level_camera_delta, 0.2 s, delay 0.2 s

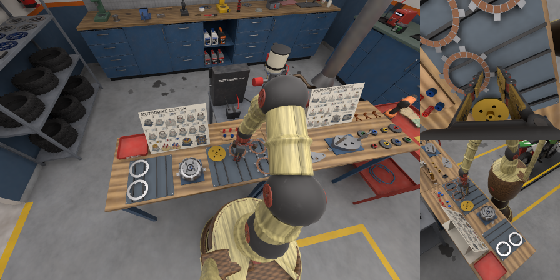R 182 905 478, 0 100 0, -20 0 -98, 36. Base. Camera 926, 0 83 56, 100 0 0

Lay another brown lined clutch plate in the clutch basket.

R500502500500500500484 B500500500
